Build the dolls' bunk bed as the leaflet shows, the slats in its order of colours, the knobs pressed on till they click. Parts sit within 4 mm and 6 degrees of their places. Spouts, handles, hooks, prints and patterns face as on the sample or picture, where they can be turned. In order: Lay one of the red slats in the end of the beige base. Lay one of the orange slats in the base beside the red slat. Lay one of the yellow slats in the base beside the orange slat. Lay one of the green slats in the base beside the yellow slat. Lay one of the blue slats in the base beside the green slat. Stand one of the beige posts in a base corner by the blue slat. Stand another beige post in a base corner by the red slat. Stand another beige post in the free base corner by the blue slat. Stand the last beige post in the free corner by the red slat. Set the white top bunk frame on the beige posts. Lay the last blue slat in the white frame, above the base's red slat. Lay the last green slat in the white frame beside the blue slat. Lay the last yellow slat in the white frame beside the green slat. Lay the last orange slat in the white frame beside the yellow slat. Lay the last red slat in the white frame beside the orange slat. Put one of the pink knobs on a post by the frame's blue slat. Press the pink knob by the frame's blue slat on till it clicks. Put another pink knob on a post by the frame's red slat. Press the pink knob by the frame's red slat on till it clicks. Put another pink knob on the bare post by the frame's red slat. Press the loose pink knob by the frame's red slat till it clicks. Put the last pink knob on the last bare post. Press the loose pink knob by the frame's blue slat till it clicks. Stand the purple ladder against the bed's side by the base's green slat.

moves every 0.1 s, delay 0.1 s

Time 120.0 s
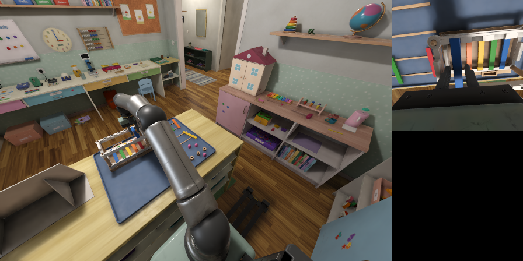C542 R405643410500600500424500436030e465567345

R500497500
R500491500
R501481502501500500500
R504469506
R510467513502501502500
R517481522504502503500
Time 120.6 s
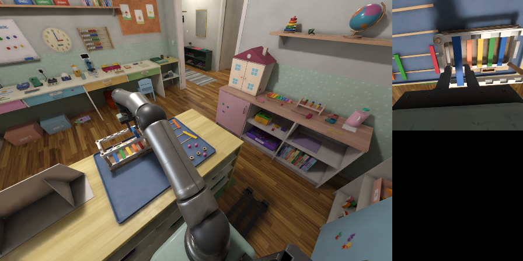C542 R405635411500600501424500435030e466565344

R524496530505501504500
R528507538506501505500
R532512542507502506500
R533515543507502506500
R533515543508502506507
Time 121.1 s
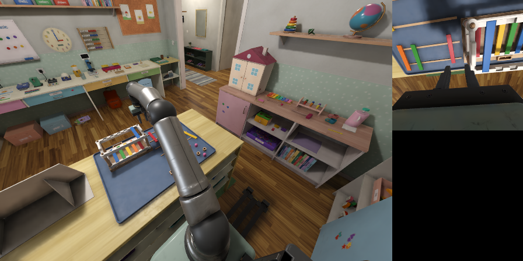C542 R419633428492599511422500438030e475563348

R532516543508502506500
R532518541507502505500
R531522541507502505500
R529526539507502505500
R527531535507501505500
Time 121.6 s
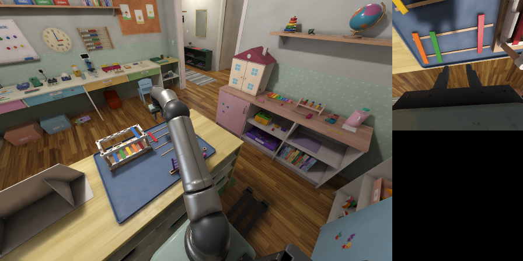C542 R436643451482595524419500441037e486570357

R523537529506501504500
R517543521504501503500
R509542513
R504531506
R501518501501500500500
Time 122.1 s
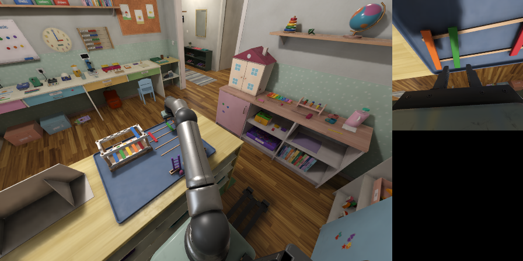C542 R447663465477592532418499442037e492584365

R500508499
hold
hold
hold
R501506499
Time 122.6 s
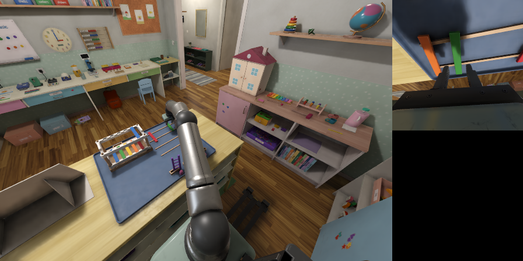C542 R447668466477591533418500442037e492586366

R501514498
R501518498
R500516499
R500510500
hold
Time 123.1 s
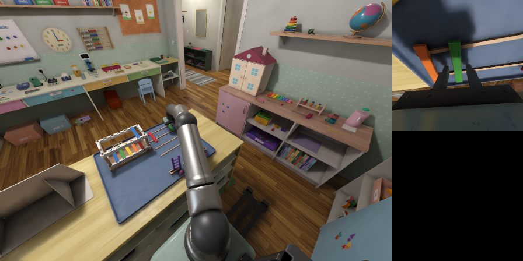C542 R448675465477592533418500442037e492589367

hold
R500500500500500500463
hold
hold
hold
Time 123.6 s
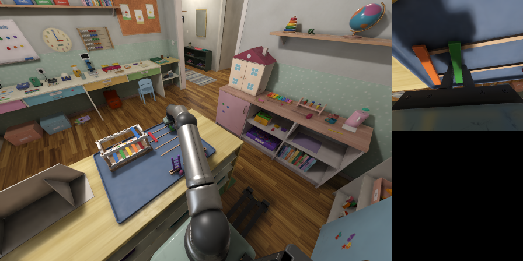C542 R448676465477591533418500442018e492589367

R500498500
R500492499
R500482499
R498467498
R495454495
R490449488
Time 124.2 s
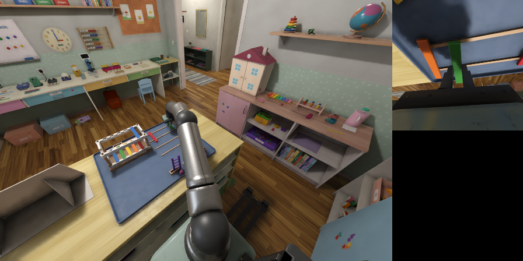C542 R448670465477591533418500442018e492584365

R486450482500499500500
R481454476
R476460471500499500500
R471468466
R468474462499498500500e492471477
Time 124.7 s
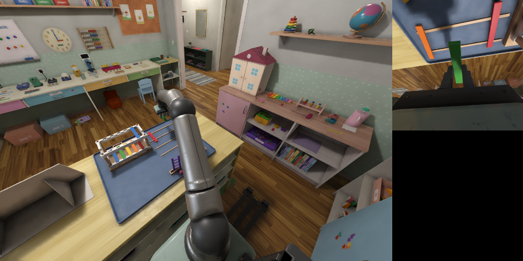C542 R440644455476591533419500441018e490564355

R466480459e492474477
R466485459500498500500
R464489458
R465491458500499500500
R466493459500498500500
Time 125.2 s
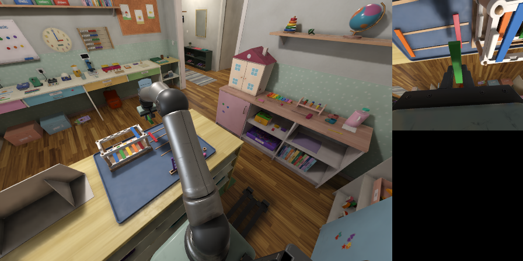C542 R420632432475591532421500439018e484550342

R467495460
R468499461499499500500
R470504464499498500500
R475511470
R480518476500499500500
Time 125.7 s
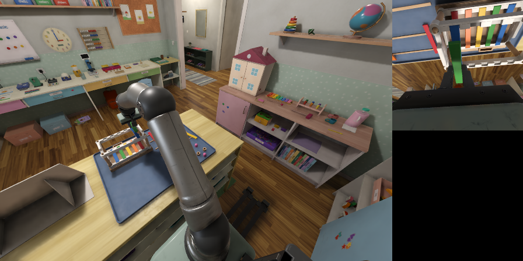C542 R402630410474591531423500436018e476544331

R488520486
R496518496
R500511500
hold
hold
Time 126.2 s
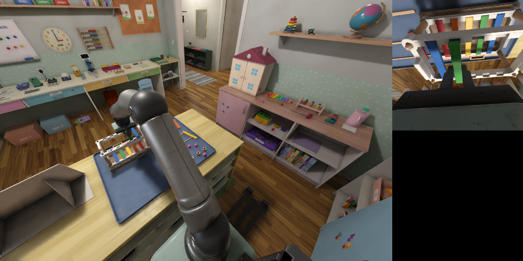C542 R397639403474591531423500436018e471546329

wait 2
R500501500
R500503501
R500504500
R500504500
R500505500
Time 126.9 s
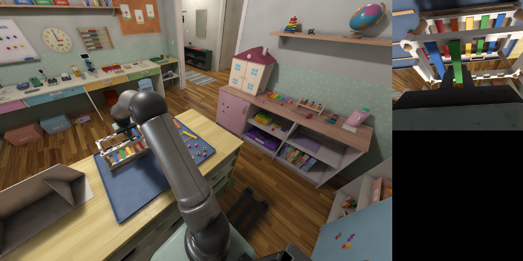C542 R397640403474591531423500436018e471546329

R500505500
R500505500
R500503500
R500502500
hold
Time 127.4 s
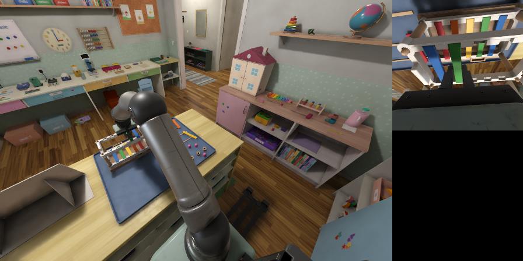C542 R397642403474591531423500436018e470547330

hold
R500500500
hold
hold
hold
R500500500500500500512
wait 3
R500497500
R500491500
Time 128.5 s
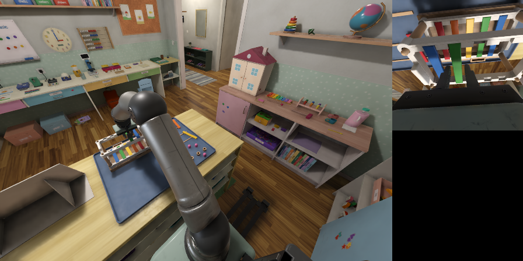C542 R397642403474591531423500436030e471547330

R503482502
R511473504499499499500
R522470508498498498500
R534477513497497497500
R544490517496496496500
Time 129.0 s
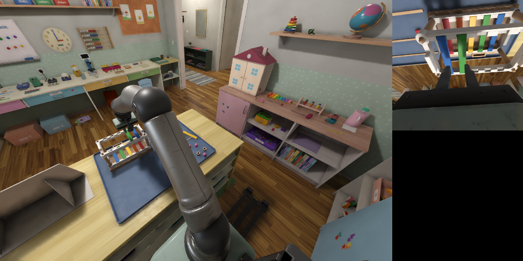C542 R402631405475592530424500435030e476543329

R549502519495496496500
R550509519495496496500
R549514519495496495500
R548516519495496495500
R548518519496496495500
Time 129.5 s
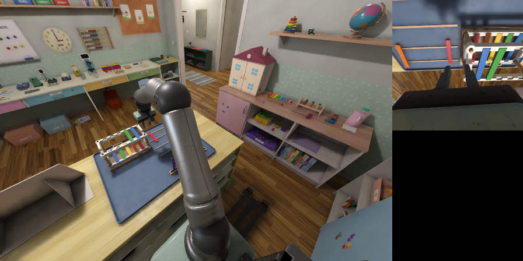C542 R427632415480596520429500429030e488543335

R549518519496495496507
R548518519496495495500
R548517519496496495500
R548518518496496495500
R548518519496496495500
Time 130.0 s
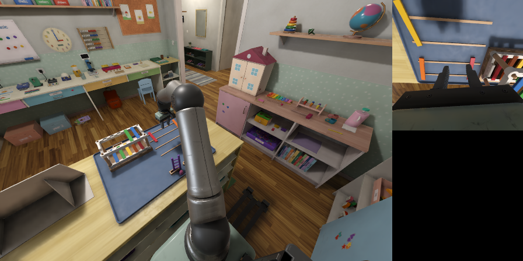C542 R451641424487598511435500424037e498548344

R547520519496496495500
R546522518497496495500
R546525518497497495500
R541529516497497496500
R533534513498497496500
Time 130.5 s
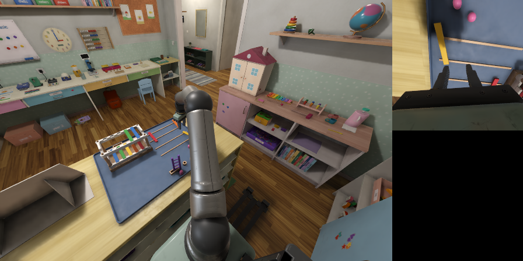C542 R477652435495600504441500419037e506559354

R524534509498498497500
R511527505
R503517501
R500507500
hold
